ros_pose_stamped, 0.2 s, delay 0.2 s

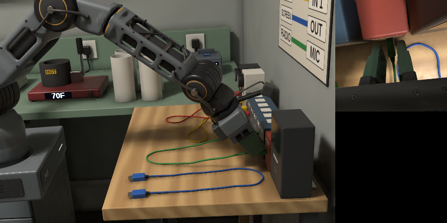R 682 -164 56, 58 -4 -82, -6 -100 1, 20. Camera 486 -998 442, 1 94 -33, 100 -4 -7
pose: {position: {x: 0.6819, y: -0.1642, z: 0.0556}, orientation: {x: 0.952, y: -0.028, z: 0.303, w: 0.014}}
gripper: {position: 0.0196}

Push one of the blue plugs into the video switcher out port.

pose: {position: {x: 0.6487, y: -0.1652, z: 0.0807}, orientation: {x: 0.948, y: -0.099, z: 0.299, w: 0.036}}
gripper: {position: 0.0276}
